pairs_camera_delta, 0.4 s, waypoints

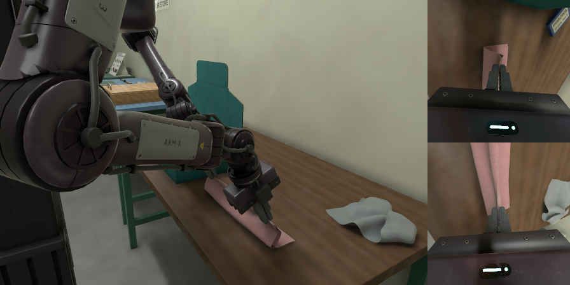R 117 167 657, 39 78 50, 78 -56 27, 2. L -7 93 869, 38 78 50, 78 -56 28, 2. Base. Camera 446, 0 -94 -33

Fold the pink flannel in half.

R: position x=-26 y=+31 z=-5 rotation rx=+4.7 ry=+2.8 rz=-7.8 grip=-1 | L: position x=-26 y=+31 z=-5 rotation rx=+4.6 ry=+3.1 rz=-7.8 grip=-1 | base forward=+0 left=+0 turn_left=+0.0
